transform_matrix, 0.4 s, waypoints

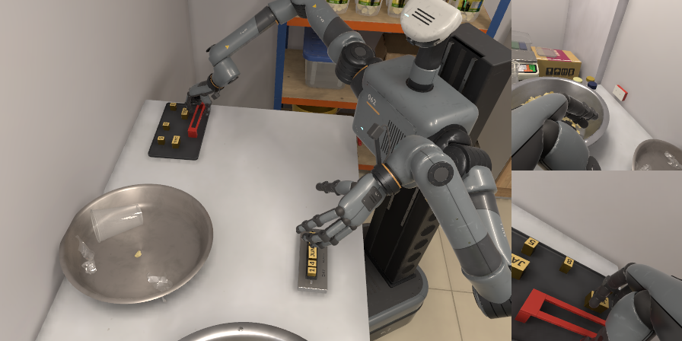R 472 -584 64, 5 -3 -100, 70 -71 6, 24, tips 17 18 124, 26 74 125, 6 44 75, -13 40 66. L 479 221 417, 53 -57 -62, -70 -71 6, 96, tips 17 13 122, 29 -106 123, 6 -107 125, -18 -107 121. Base. Camera 815 662 1109, -29 -62 -73, -91 41 1
right matrix: 0.710 0.702 0.049 0.472 0.704 -0.710 -0.033 -0.584 0.012 0.058 -0.998 0.064; gripper: 0.024; thumb: 0.017 0.018 0.124; index: 0.026 0.074 0.125; middle: 0.006 0.044 0.075; ring: -0.013 0.040 0.066
left matrix: 0.476 -0.701 0.532 0.479 -0.407 -0.711 -0.573 0.221 0.780 0.056 -0.623 0.417; gripper: 0.096; thumb: 0.017 0.013 0.122; index: 0.029 -0.106 0.123; middle: 0.006 -0.107 0.125; ring: -0.018 -0.107 0.121
base: 0.000 0.000 0.000

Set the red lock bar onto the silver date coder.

right matrix: 0.711 0.702 0.051 0.474 0.704 -0.710 -0.034 -0.592 0.012 0.060 -0.998 0.043; thumb: 0.017 0.019 0.124; index: 0.025 0.074 0.125; ring: -0.013 0.041 0.066
left matrix: 0.476 -0.701 0.531 0.479 -0.407 -0.711 -0.574 0.221 0.780 0.057 -0.623 0.417
